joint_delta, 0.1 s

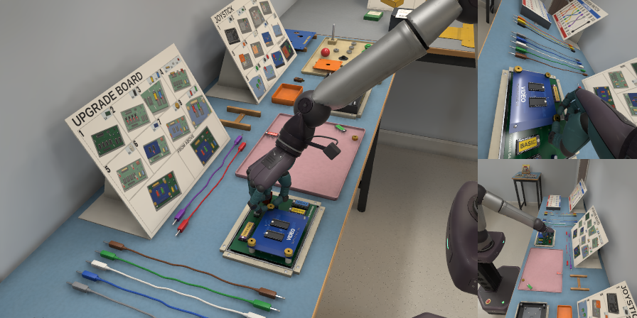R joints 19 28 30 107 31 26 -73, 523 142 29, 0 0 -100, 59 80 0, 6, tips 18 32 106, 18 62 108, 7 45 69, -10 41 63, -21 40 57. Torso joints 597. Base. Camera 275 859 693, 33 -75 -57, -92 -39 -3

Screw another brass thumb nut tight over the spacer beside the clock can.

R499500500500500498501502t494500500i506501500m500500499r500500499l500500500 B500500500
